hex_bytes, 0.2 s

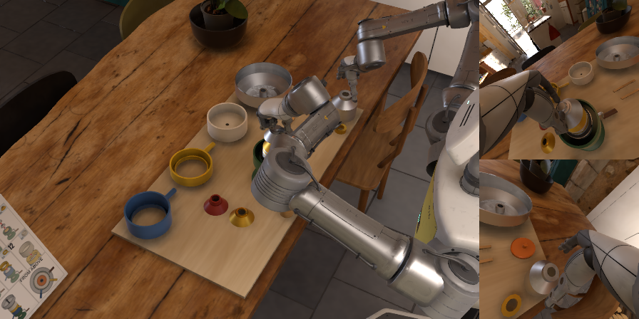R 338 1267 1533, 0 100 0, -18 0 98, 104, tips 9 -11 133, 25 111 135, 7 113 135, -11 44 72. L 87 1165 1226, 5 99 9, 87 0 -49, 11, tips 16 -31 122, 18 -69 123, 7 -48 70, -11 -45 62. Base. Camera 1396, -1 72 69, 100 1 0

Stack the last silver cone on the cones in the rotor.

8008008008008008000008008008008008008008008008008008008007D97F58F5803948804FFF8008008008068107FF800800800800800800800800800
